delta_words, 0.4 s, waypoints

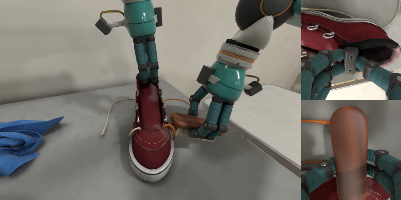R 104 205 235, -27 96 -1, 10 1 -100, 27, tips 0 -23 145, 12 21 146, -12 21 146. L -6 109 316, 12 98 14, -14 -12 98, 12, tips 0 14 145, 12 -14 146, -12 -15 146. Base. Head -12 30. Camera 1061, 0 50 86, 100 0 0

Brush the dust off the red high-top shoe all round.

R down 3 near 42 cw 5 close 14t500530486i500473488m500474489 L right 1 away 1 tipaway 0 close 12t500469481i500523490m500526487 B500500500
